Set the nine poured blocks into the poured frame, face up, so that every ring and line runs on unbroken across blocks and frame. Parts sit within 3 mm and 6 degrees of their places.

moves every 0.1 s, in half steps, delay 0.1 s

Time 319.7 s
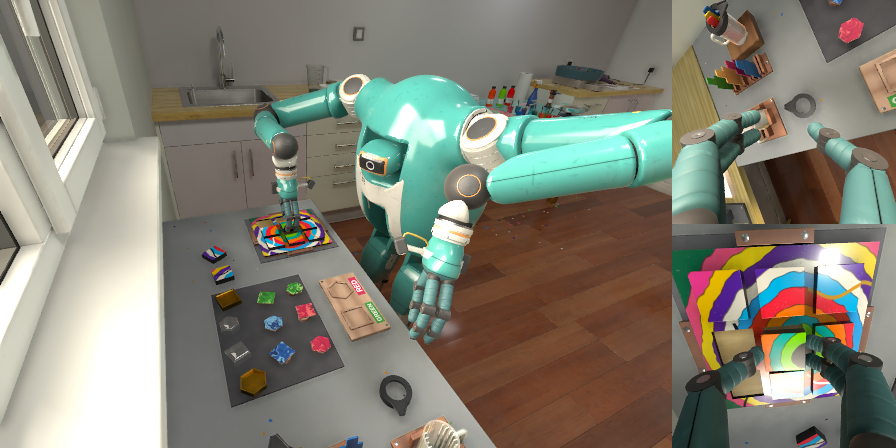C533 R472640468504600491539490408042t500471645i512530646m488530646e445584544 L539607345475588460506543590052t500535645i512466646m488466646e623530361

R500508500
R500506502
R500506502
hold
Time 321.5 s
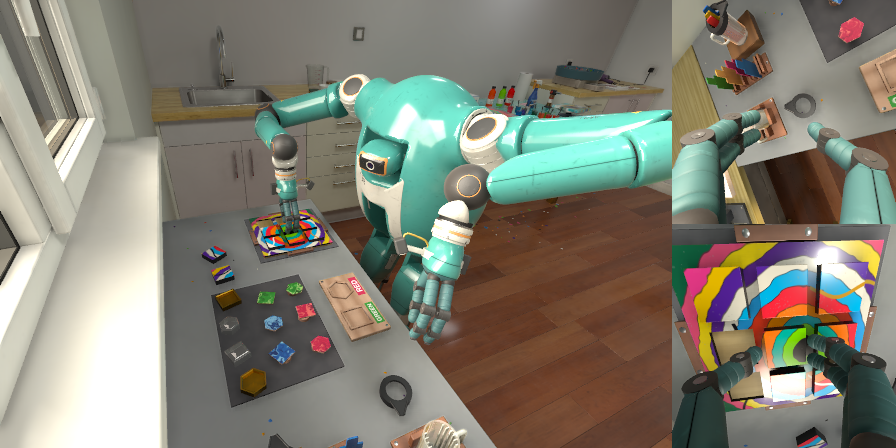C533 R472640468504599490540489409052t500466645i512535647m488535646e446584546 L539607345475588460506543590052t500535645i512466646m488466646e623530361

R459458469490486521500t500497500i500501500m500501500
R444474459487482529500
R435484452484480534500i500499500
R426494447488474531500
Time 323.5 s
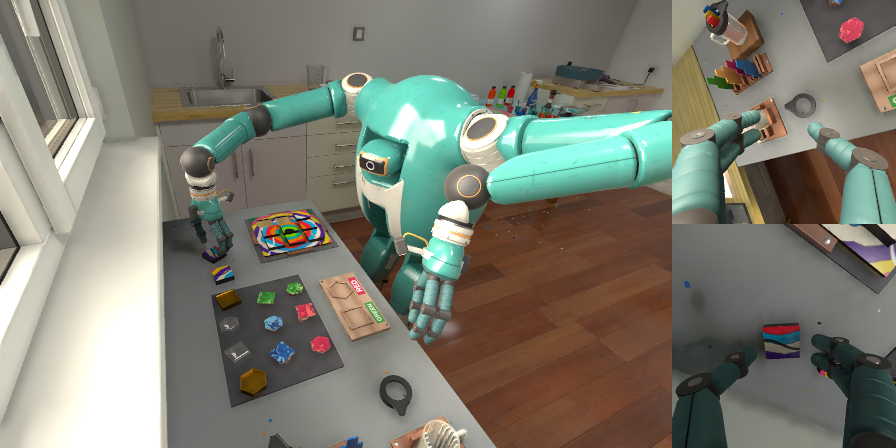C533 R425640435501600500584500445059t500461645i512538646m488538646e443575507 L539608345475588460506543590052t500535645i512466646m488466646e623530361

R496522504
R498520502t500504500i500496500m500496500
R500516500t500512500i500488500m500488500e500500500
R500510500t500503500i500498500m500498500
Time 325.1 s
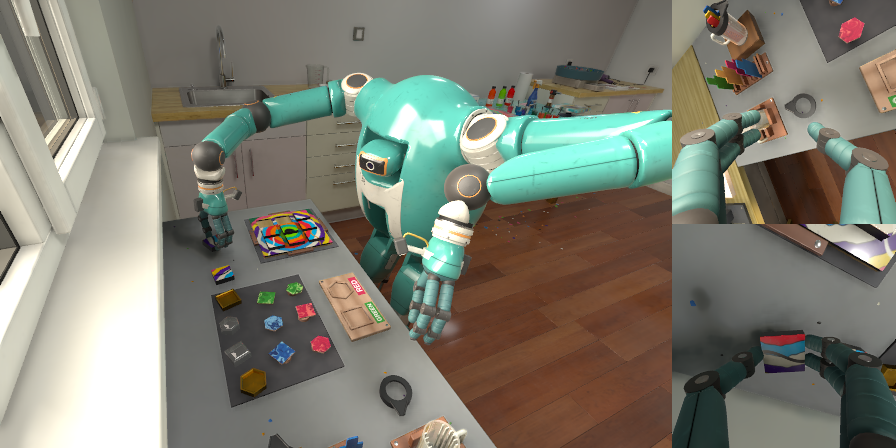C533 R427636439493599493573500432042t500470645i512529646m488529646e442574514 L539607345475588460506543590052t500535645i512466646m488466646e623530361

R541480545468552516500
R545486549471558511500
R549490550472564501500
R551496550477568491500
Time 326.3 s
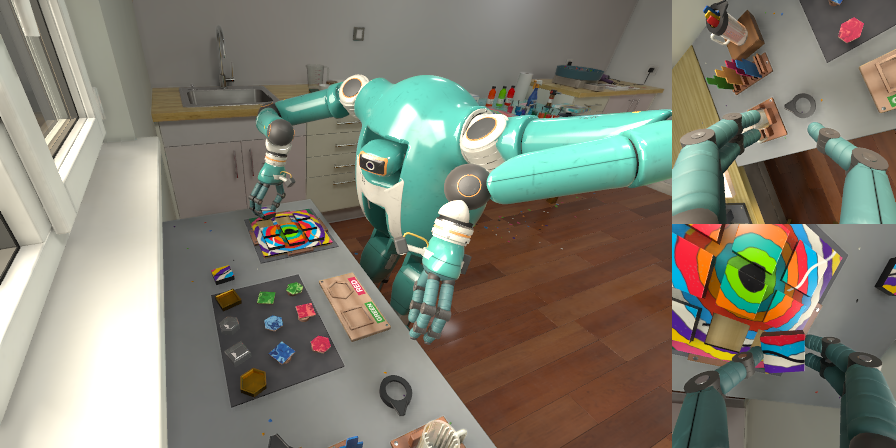C533 R456631471483597485437478425042t500470645i512529646m488529646e447584551 L539607345475588460506543590052t500535645i512466646m488466646e623530361

R541516543517554472500
R536532540512550481500
R528542534507542489500
R516528516503524494500
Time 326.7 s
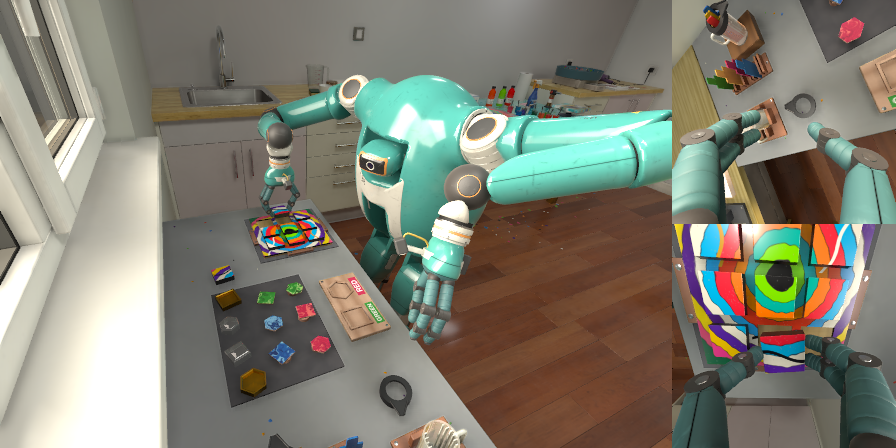C533 R465637480498600499411498454042t500470645i512529646m488529646e449589552 L539607345475588460506543590052t500535645i512466646m488466646e623530361

R505510505
hold
hold
hold
R498504496503500492500e497494494
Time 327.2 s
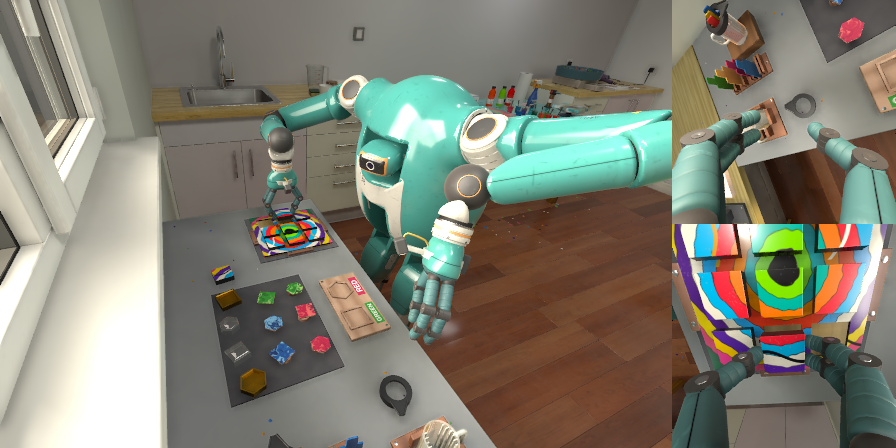C533 R466639481500600500408500461042t500470645i512529646m488529646e451591554 L539607345475588460506543590052t500535645i512466646m488466646e623530361

R499506494506502485500
R498506496506502487500
R500508498503500492500
R500508500
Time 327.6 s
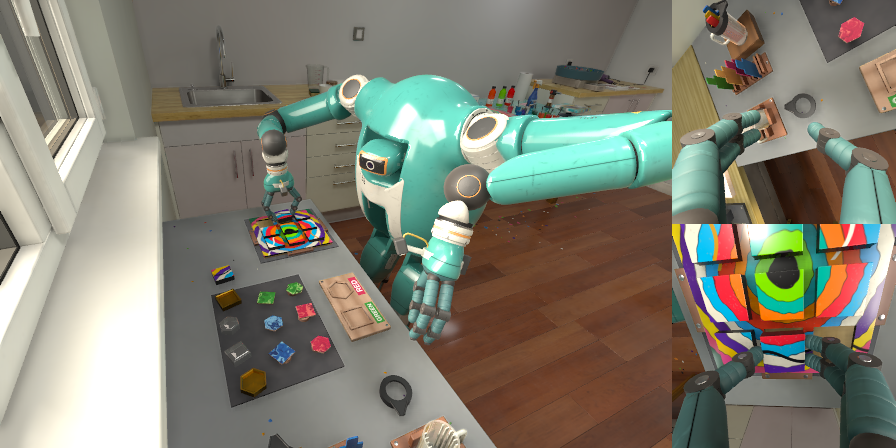C533 R466640481509600504408510461042t500470645i512529646m488529646e450591552 L539608345476588460506543590052t500535645i512466646m488466646e623531361

R500508500502500498500
R498506500
R498504500500500500500
R498502500
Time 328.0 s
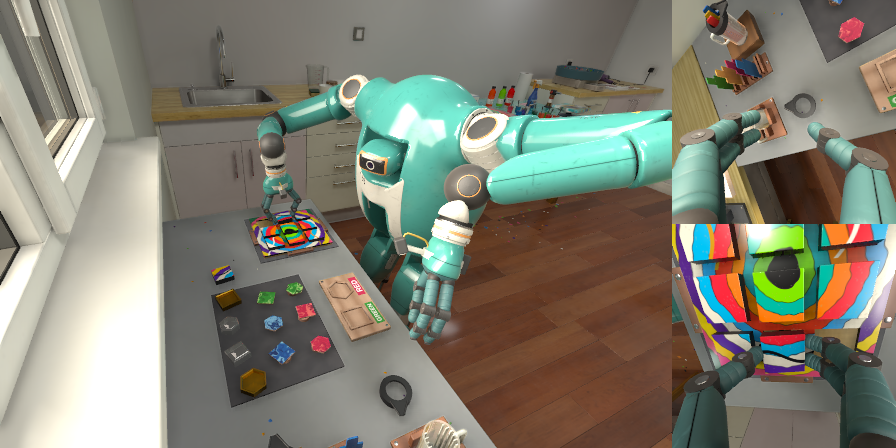C533 R466642481510599505408511462042t500470645i512529646m488529646e451591552 L539608345475588460506543590052t500535645i512466646m488466646e623531361

R498502500
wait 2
Rt500508499i500493499m500494499
Rt500503500i500498500m500498500
Rt500499500i500501500m500501500
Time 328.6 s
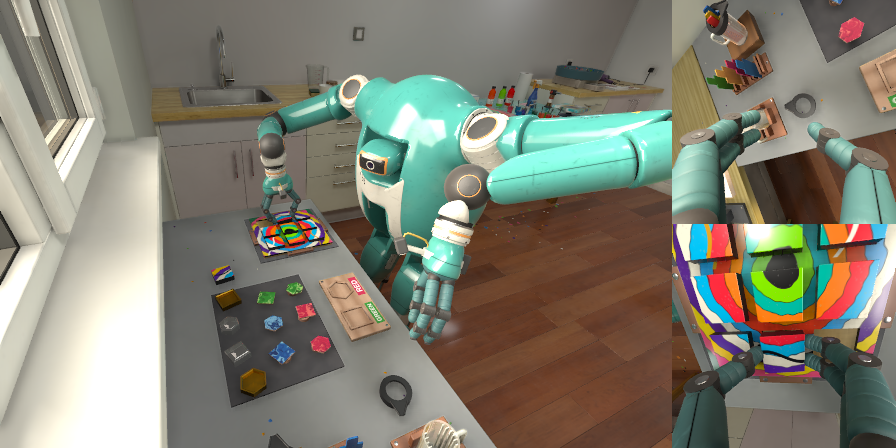C533 R466642480510599504408510461042t500469645i512529646m488529646e451591552 L539607345475588460506543590052t500535645i512466646m488466646e623530361

Rt500498500i500503500m500502500
Rm500503500
hold
R500496498t500497499i500505500m500505500
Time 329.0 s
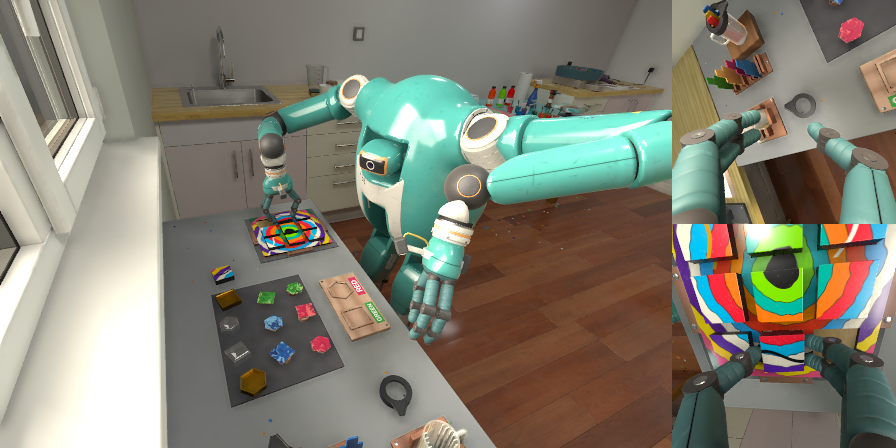C533 R466642480509599504408510461046t500467646i512530646m488530646e451591552 L539607345475588460506543590052t500535645i512466646m488466646e623531361

R497472492498500502500t500494500i500509501m500509501e489482493
R492448481495498505500t500495500i500507500m500507500e476456485
R483450460486498516500i500504500m500504500e478462477
R477466441476498529500i500501500
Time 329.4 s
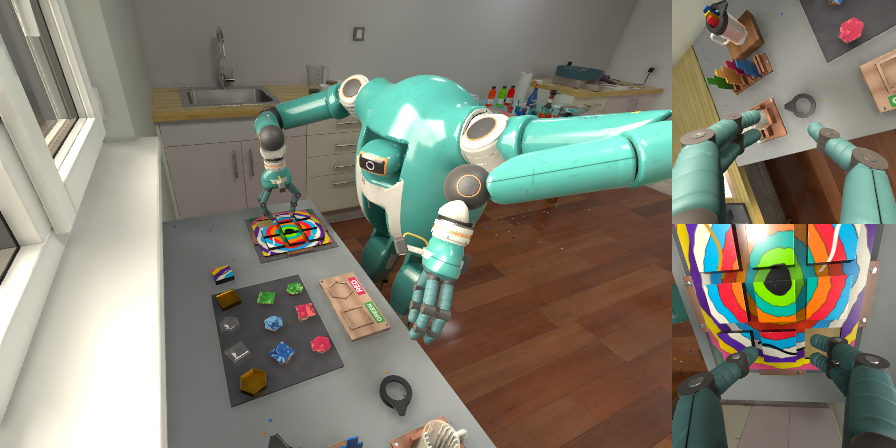C533 R464635477505600501408505460058t500462645i512537646m488537647e448587550 L539607345475588460506543590052t500535645i512466646m488466646e623530361

R477484437470496537500
R475494439465496538500
R466500426468496533500
R459500407477494522500
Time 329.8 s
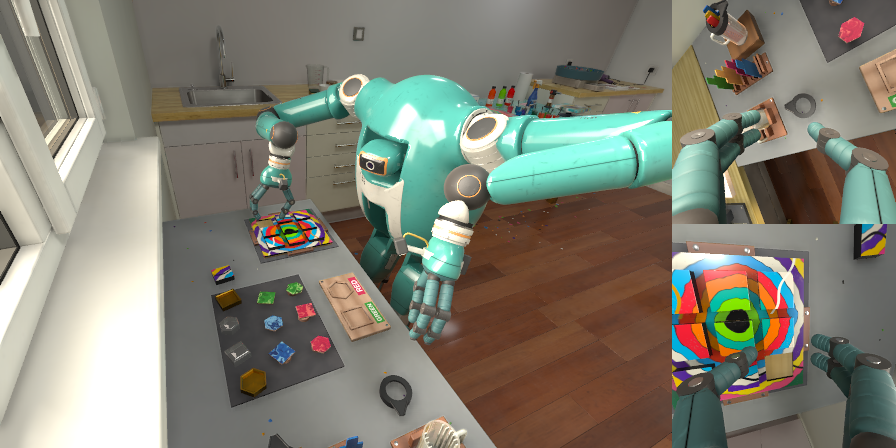C533 R458631463480595478412472461059t500462645i512538646m488538646e447587546 L539607345475588460506543590052t500535645i512466646m488466646e623530361

R452500392486492513500
R451500388493492505500
R452500390505494495500
R454500398518494484500
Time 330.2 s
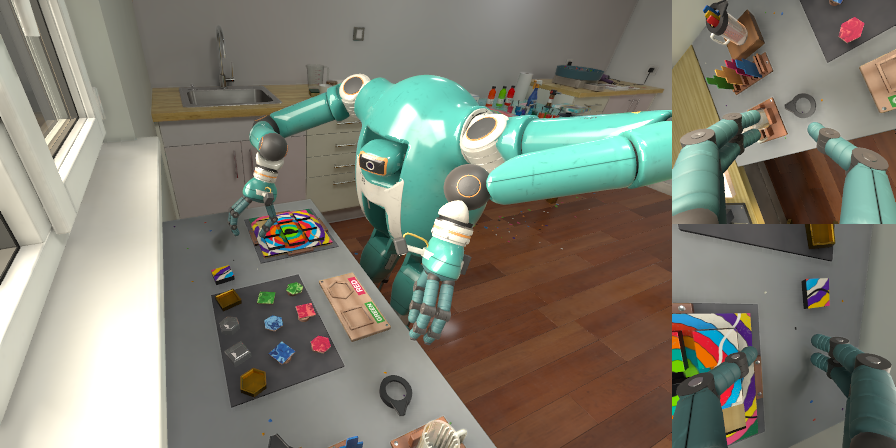C533 R448631438474592469417463459059t500462645i512538646m488538646e446590532 L539607345476588460506543590052t500535645i512466646m488466646e623531361

R462500415527494477500
R470500432531496475500
R477510441529498475500
R478526447524498481500
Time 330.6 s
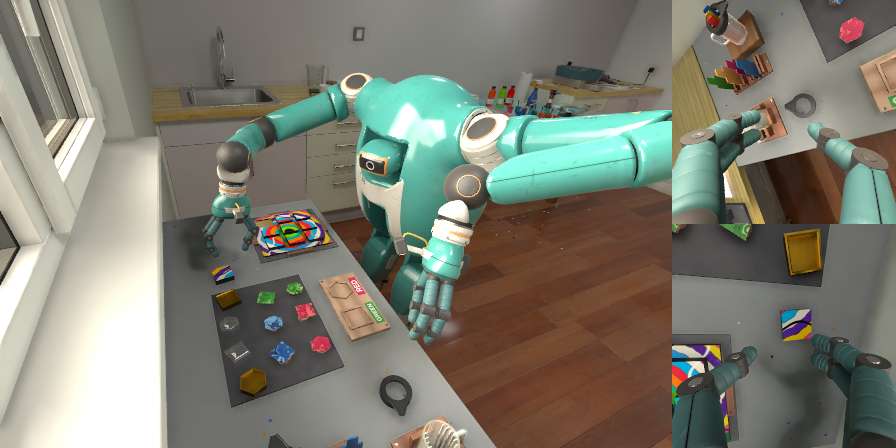C533 R440632421491599489414487450059t500462645i512538646m488538646e447584505 L539607345476588460506543590052t500535645i512466646m488466646e623531361

R481532459518498486500
R488520479509500493500
hold
hold
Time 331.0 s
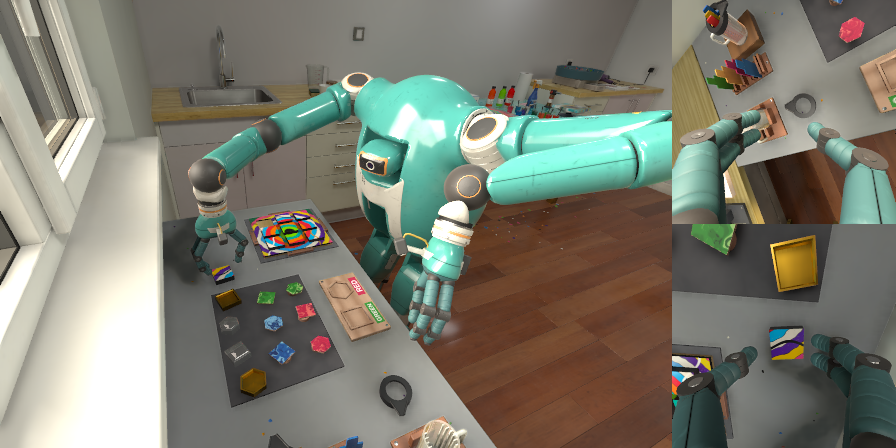C533 R437637414500600500414501449059t500462645i512538646m488538646e453580487 L539608345475588460506543590052t500535645i512466646m488466646e623531361

hold
hold
R496510502
R494518503
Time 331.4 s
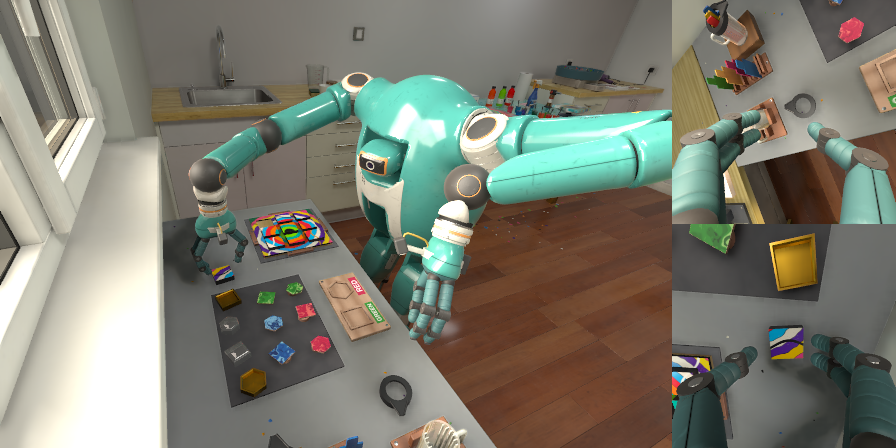C533 R437638414500600500414500449059t500462645i512538646m488538646e453580487 L539607345475588460506543590052t500535645i512466646m488466646e623530361

R494524503500502500500
R494524503
R496522502
R498520500t500504500i500496500m500496500
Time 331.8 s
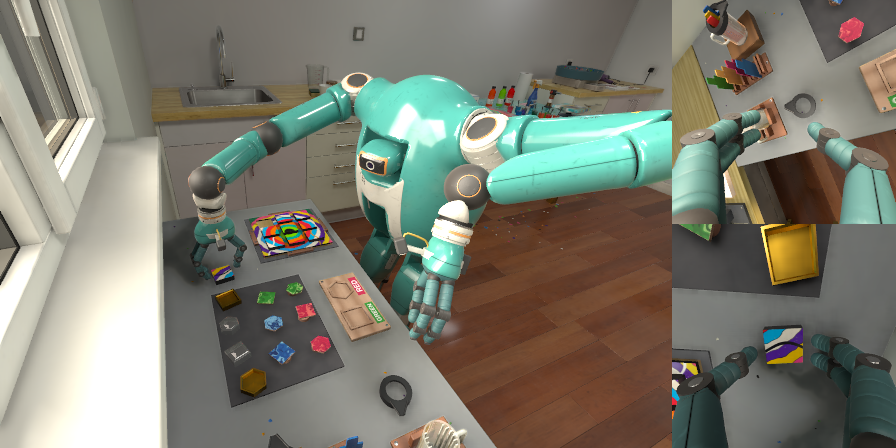C533 R435643415500600500414500450059t500462645i512538646m488538646e454582487 L539607345475588460506543590052t500535645i512466646m488466646e623530361

R500516500t500511500i500488500m500488500
R500510500t500503500i500498500m500498500
Rt500502500i500498500m500498500
Rt500501500i500495500m500495500
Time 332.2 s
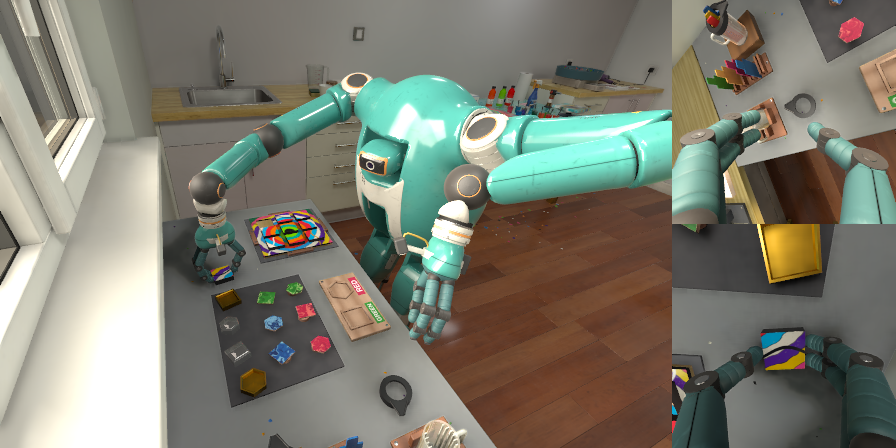C533 R435645415500600500414500450047t500468646i512532647m488532647e455583487 L539607345475588460506543590052t500535645i512466646m488466646e623530361

Rt500501500i500495500m500495500
Rt500501500i500495500m500495500
Rt500503500i500499500m500499500
Rt500508498i500497499m500497499
R500496500t500512497i500494498m500494498
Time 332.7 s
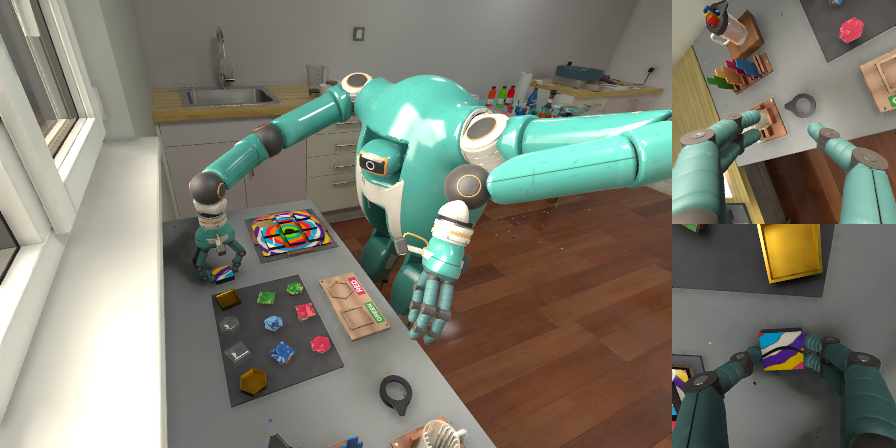C533 R435645415500600500414500450045t500467646i512529647m488529647e455583487 L539607345475588460506543590052t500535645i512466646m488466646e623530361

R502472504496500504500t500512497i500492498m500493498e484488520
R505446513491502507500i500491498m500491498
R507448529484502512500
R511464544478502518500
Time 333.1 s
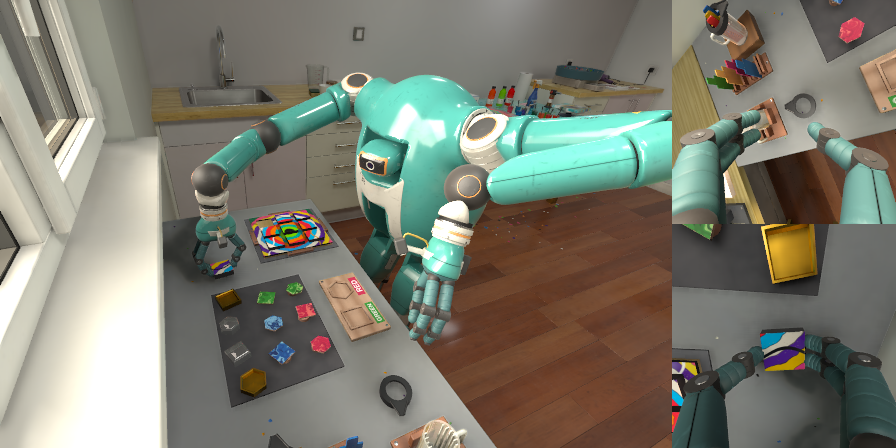C533 R436637416496600495413494450042t500470645i512529646m488529646e449582496 L539607345475588460506543590052t500535645i512466646m488466646e623530361

R515474558475504521500
R522480571473504523500
R526486584475504523500
R533492600486504513500
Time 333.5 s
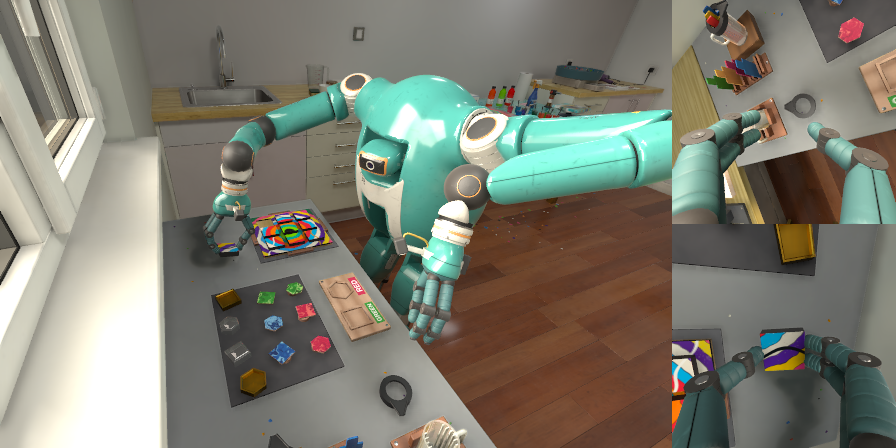C533 R439632430479595476415470457042t500470645i512529646m488529646e445587522 L539608345475588460506543590052t500535645i512466646m488466646e623530361

R535496613500506502500
R535498615509508493500e501484593
R533500613516506488500
R529504600525504477500
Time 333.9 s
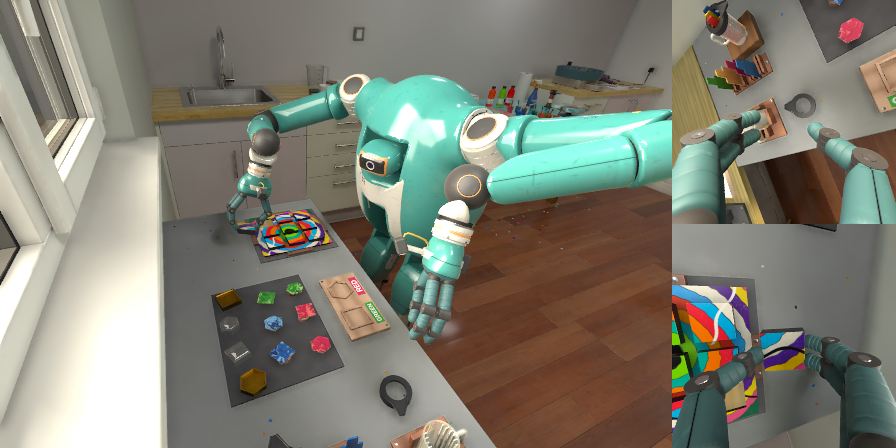C533 R446631452476594475414468461042t500470645i512529646m488529646e445586539 L539607345475588460506543590052t500535645i512466646m488466646e623530361

R524514585532504467500
R518530567528504469500
R512542550521504476500
R507530527512502487500
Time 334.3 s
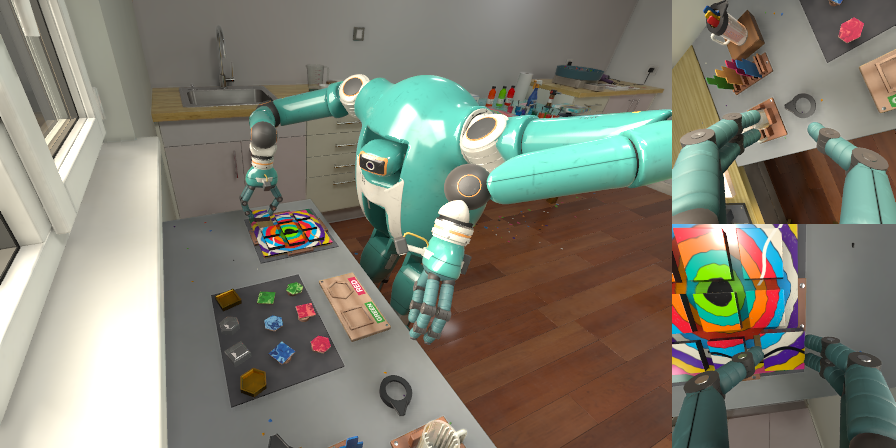C533 R451635472494600495409492460042t500470645i512529646m488529646e446582549 L539607345475588460506543590052t500535645i512466646m488466646e623530361

R503510508
R500500500
hold
R500500500500500498500
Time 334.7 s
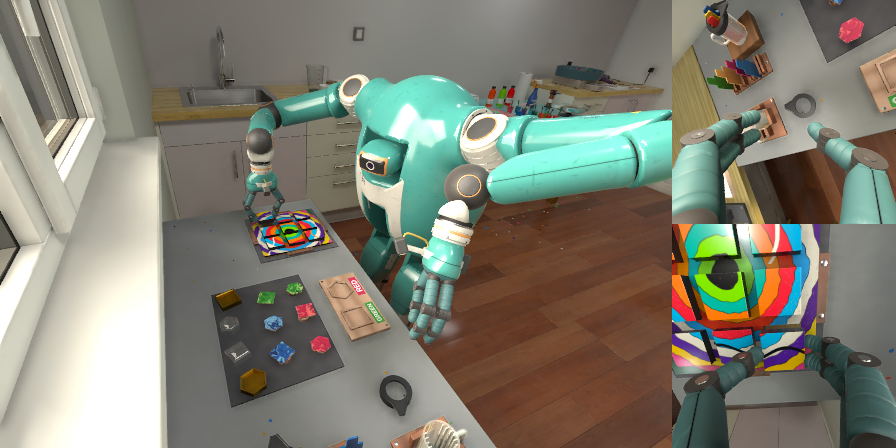C533 R452639475499600500408499461042t500470645i512529646m488529646e447583550 L539607345475588460506543590052t500535645i512466646m488466646e623530361

R498502498503500490500
R498506498506498485500
R498508498506498487500
R498508500503500492500
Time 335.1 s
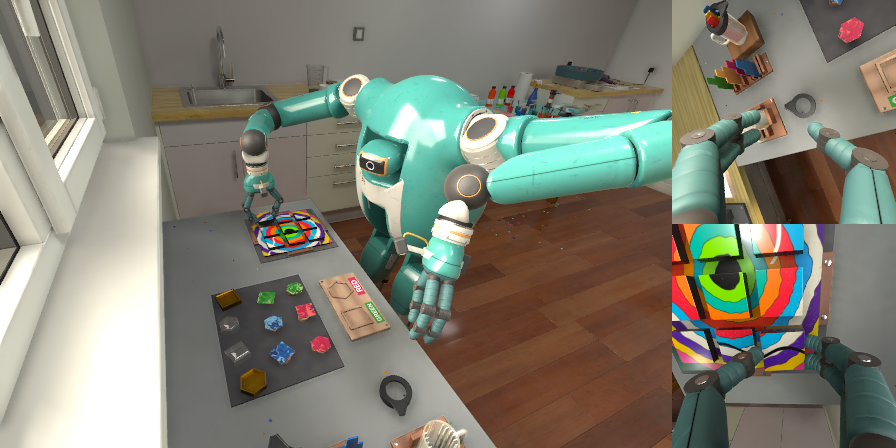C533 R452640475507600503409508460042t500470645i512529646m488529646e446584549 L539607345475588460506543590052t500535645i512466646m488466646e623530361

R500508500
R500508500500500498500
R498508500
R498506500
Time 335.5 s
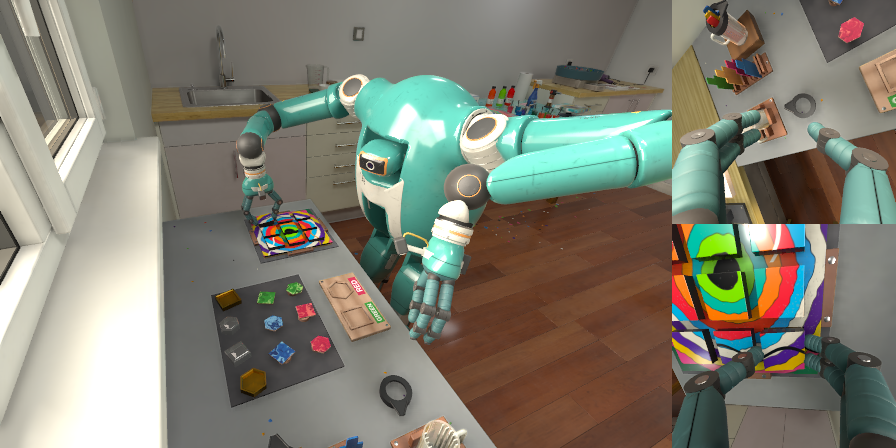C533 R452641475510599504409511460042t500470645i512529646m488529646e446585548 L539607345475588460506543590052t500535645i512466646m488466646e623530361

R500504500
R500502500
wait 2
Rt500505499i500496499m500496499
Rt500501500i500499500m500499500
Rt500498500i500502500m500502500
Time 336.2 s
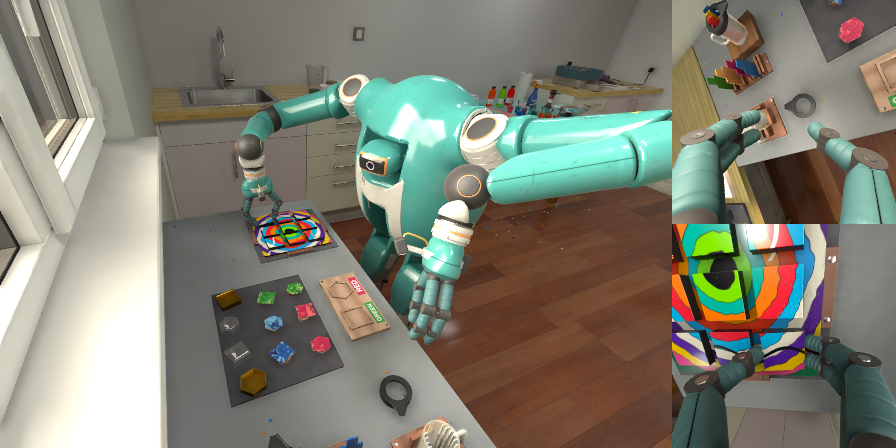C533 R452642475510599504409511461044t500468645i512529646m488529646e447585548 L539607345475588460506543590052t500535645i512466646m488466646e623530361

Rt500498500i500503500m500503500
hold
Rt500499500
R502488498500500502500t500492500i500509500m500508500
R506468499500500504500t500484500i500517500m500516500
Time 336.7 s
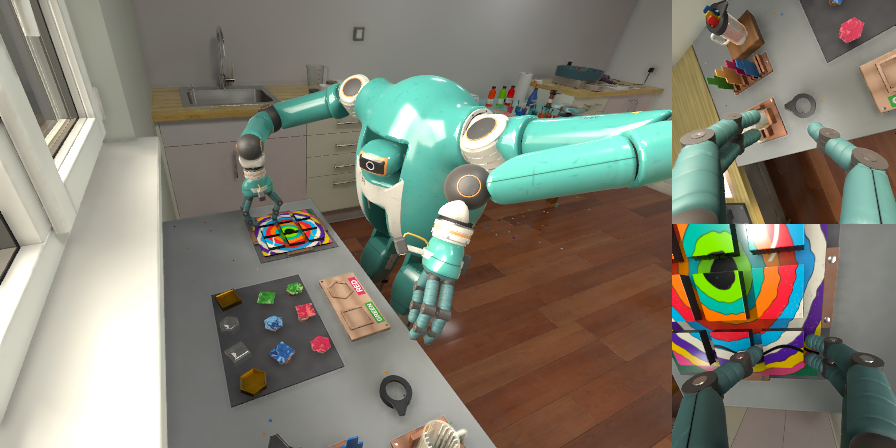C533 R452642475510599504409511461047t500467645i512531646m488531646e447585548 L539607345475588460506543590052t500535645i512466646m488466646e623530361

R516446498495500505500t500478500i500523500m500523500
R529432497493500509500
R534424498492500513500
R539420496490500515500t500496500
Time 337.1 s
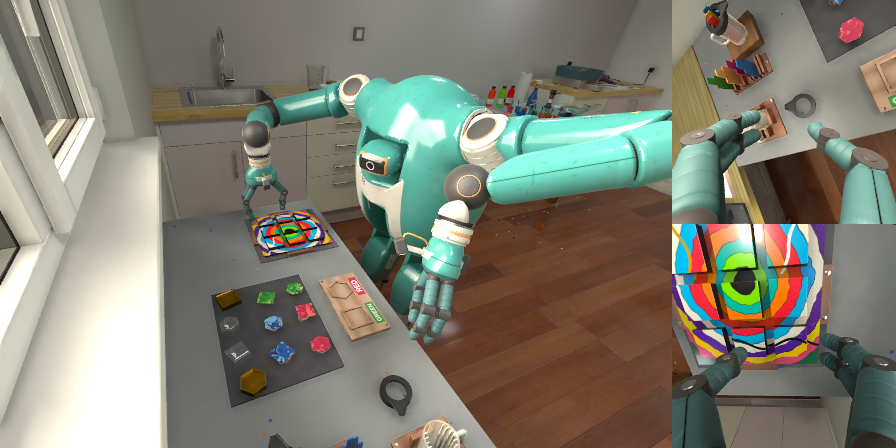C533 R455631475505600501408505460087t500448646i512551647m488551647e445581549 L539607345475588460506543590052t500535645i512466646m488466646e623530361

R537422496490500513500e487452494
R533430496491500511500e485440492
R523450497493500507500e491456493
R510480499e496484496
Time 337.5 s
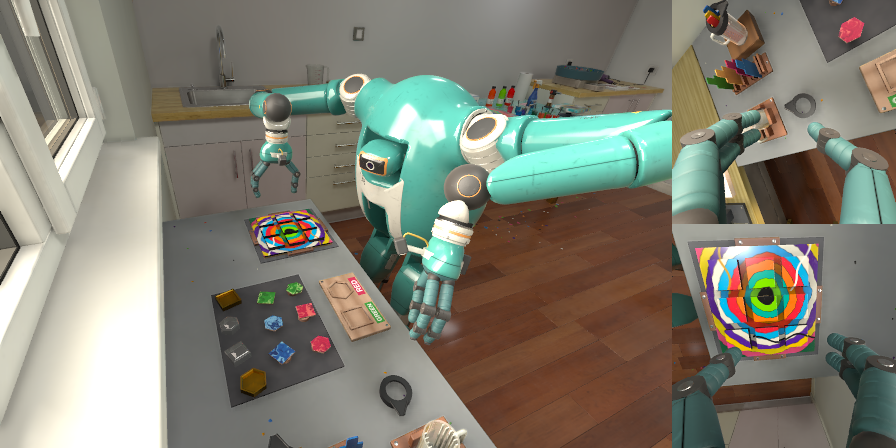C533 R463614474494600493408492461094t500444646i512555646m488555646e443571548 L539608345476588460506543590052t500535645i512466646m488466646e623530361

R502496500e500496498
hold
hold
hold
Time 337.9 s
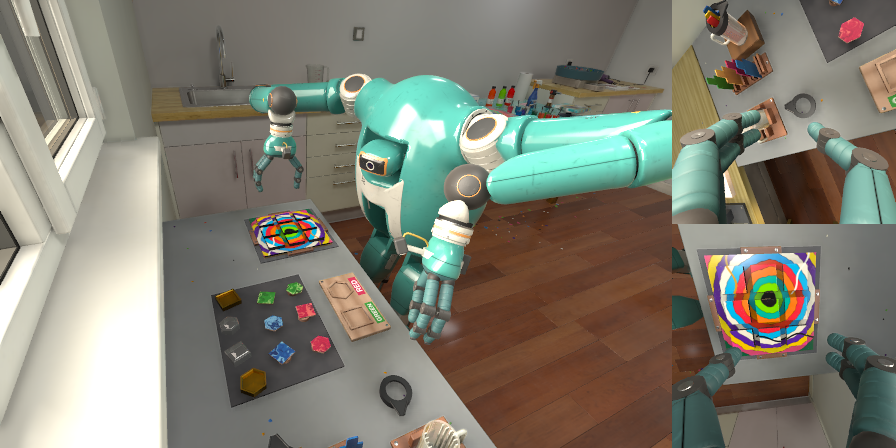C533 R464612474493599492409490461094t500444646i512555646m488555646e442568547 L539607345475588460506543590052t500535645i512466646m488466646e623530361

hold
hold
hold
hold
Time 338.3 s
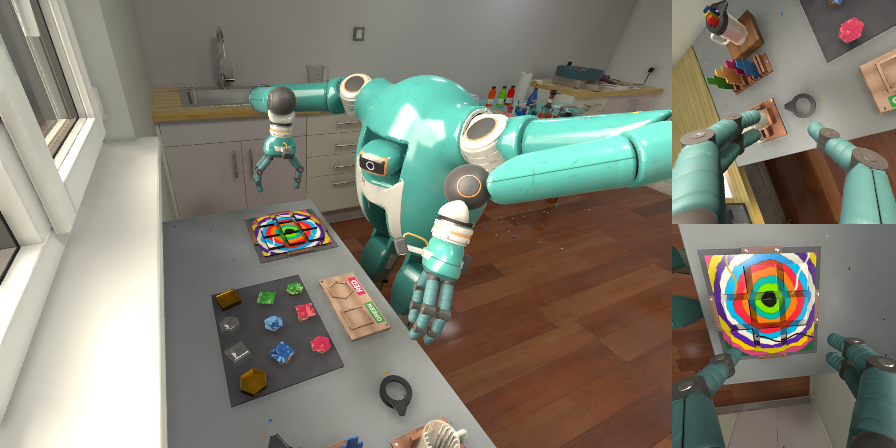C533 R464612474493599492409491461094t500444646i512555646m488555646e442569547 L539607345475588460506543590052t500535645i512466646m488466646e623530361

hold
hold
hold
hold
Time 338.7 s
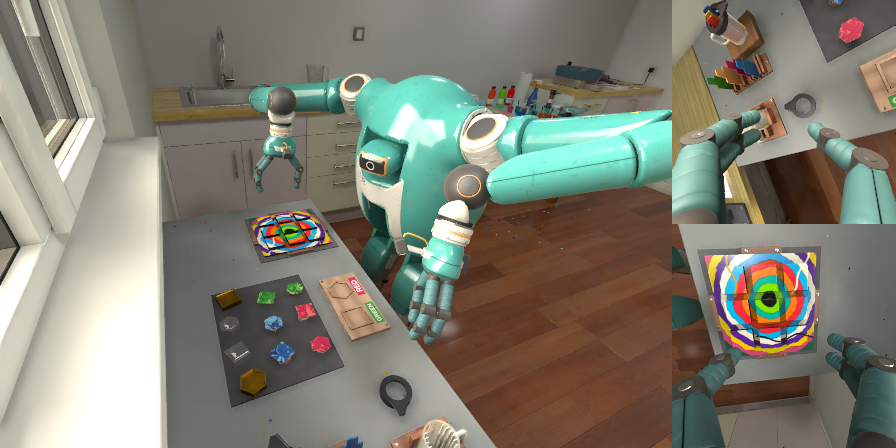C533 R464612474493599492409491461094t500444646i512555646m488555646e442569547 L539607345475588460506543590052t500535645i512466646m488466646e623530361

done
